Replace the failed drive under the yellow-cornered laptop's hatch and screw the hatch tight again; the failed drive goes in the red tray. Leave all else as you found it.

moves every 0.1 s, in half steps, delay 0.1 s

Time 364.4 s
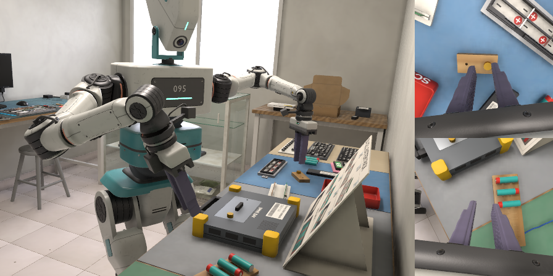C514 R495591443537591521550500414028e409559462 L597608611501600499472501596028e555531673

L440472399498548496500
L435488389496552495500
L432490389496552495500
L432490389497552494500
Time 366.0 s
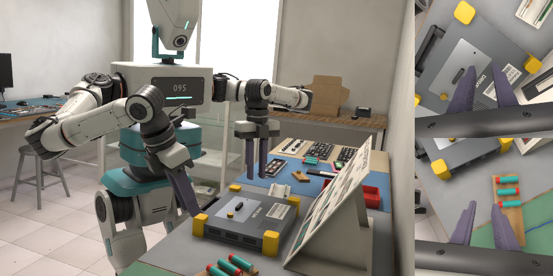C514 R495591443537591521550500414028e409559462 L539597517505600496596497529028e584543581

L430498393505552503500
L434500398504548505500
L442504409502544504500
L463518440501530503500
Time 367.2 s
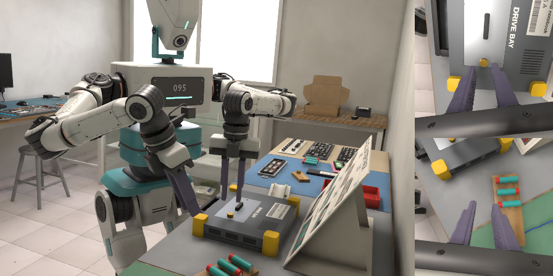C514 R495591443537591521550500414028e409559462 L521604488500600500597500475028e562544550

L502546501500528500500
L500538500
L500528500500504500472
L500518500
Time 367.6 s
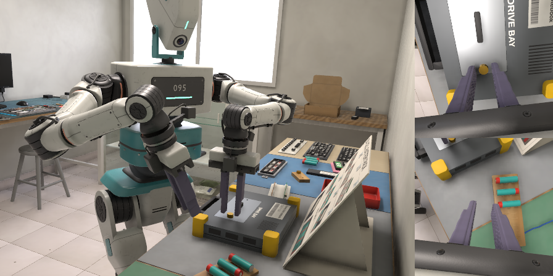C514 R495591443537591521550500414028e409559462 L521613488500600501592500461028e562548551

hold
L498502499
hold
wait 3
L500500500500456500500
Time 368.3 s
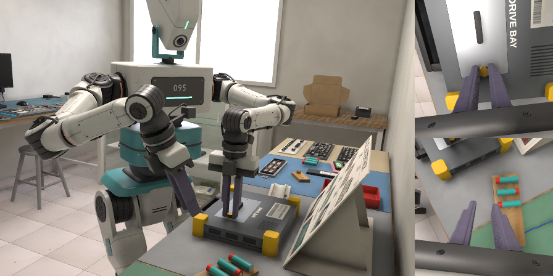C514 R495591443537591521550500414028e409559462 L521615488500600501592500461016e562549551

L500500500500410500500
L500500500498392499500
L501500498498390499500
L501500498500392500500
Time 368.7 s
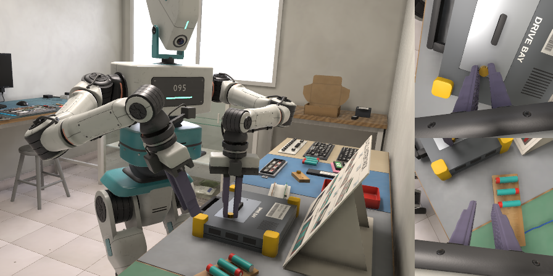C514 R495591443537591521550500414028e409559462 L521615488500600500599500514016e562550551

L501500498500392500500e497514501
L501500498500392500500
L501500498500392500500
L501500498500390500500
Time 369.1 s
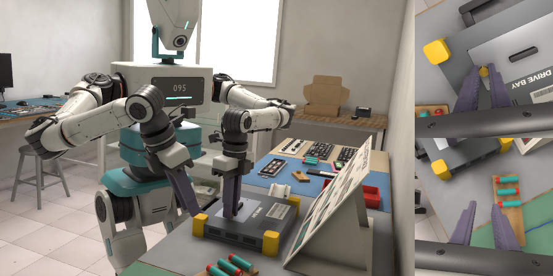C514 R495591443537591521550500414028e409559462 L521615488500600500557500582016e561553551

L501500498500390500500
L500500500500392500500
L500500500500392500500e496518502
L500500500500392500500
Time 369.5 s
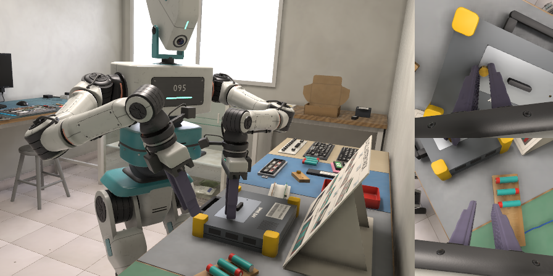C514 R495591443537591521550500414028e409559462 L521615488500600500478500598016e561555551

L500500500500392500500
L500500500500392500500
L500500500500390500500
L500500500500390500500
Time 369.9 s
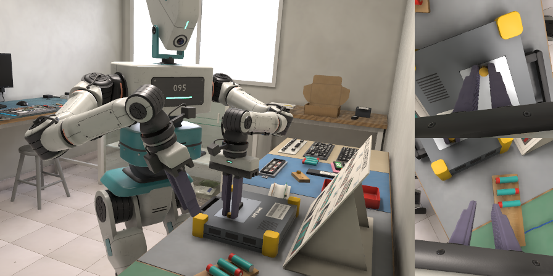C514 R495591443537591521550500414028e409559462 L521615488500600500414500550016e560558551

L500500500500392500500e498504499
L500500500500392500500
L500500500500392500500
L500500500500392500500e498500499
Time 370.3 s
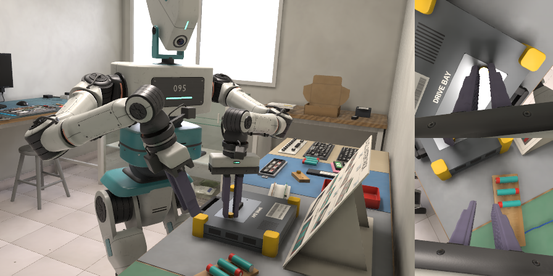C514 R495591443537591521550500414028e409559462 L521615488500600500404500470016e559560552

L500500500500392500500e504488500
L500500500500392500500
L500500500500390500500
L500500500500390500500e501494498
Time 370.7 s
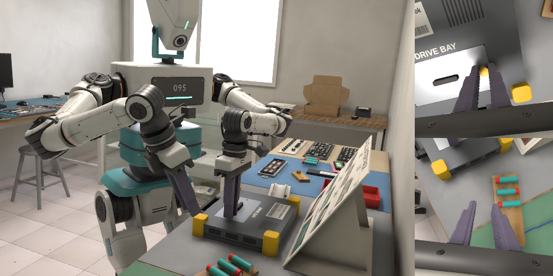C514 R495591443537591521550500414028e409559462 L521615488500600500457500410016e559560552

L500500500500392500500
L500500500500392500500
L500500500500398500512
L500500500500430500500
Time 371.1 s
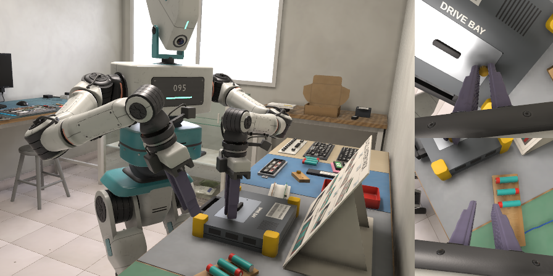C514 R495591443537591521550500414028e409559462 L521615488500600500537500407016e559560552

L500500500500466500500
L500500500500488500500
hold
hold
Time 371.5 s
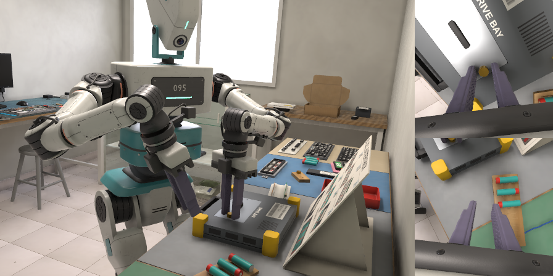C514 R495591443537591521550500414028e409559462 L521615488500600500566500425028e558562552

hold
hold
L500500500500546500500
L500500500500592500500
L500500500500608500500
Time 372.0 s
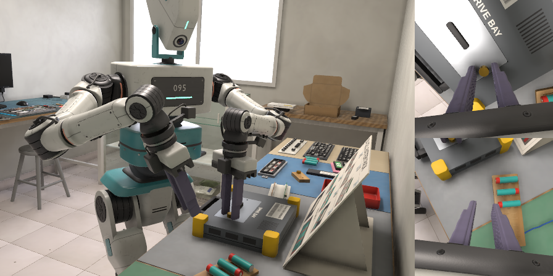C514 R495591443537591521550500414028e409559462 L521615488500600500555500417028e559561552

L500500500500608500500
L501500498500608500500
L500500500500608500500
L500500500500608500500
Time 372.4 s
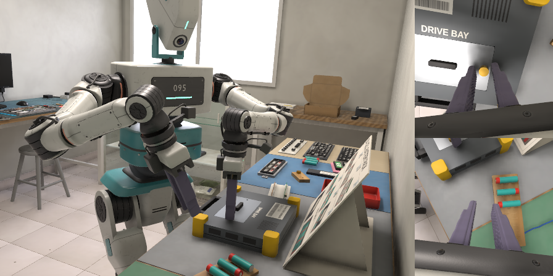C514 R495591443537591521550500414028e409559462 L521615488500600500477500403028e560557551

L500500500500608500500
L500500500500608500500
L500500500500610500500
L500500500500610500500
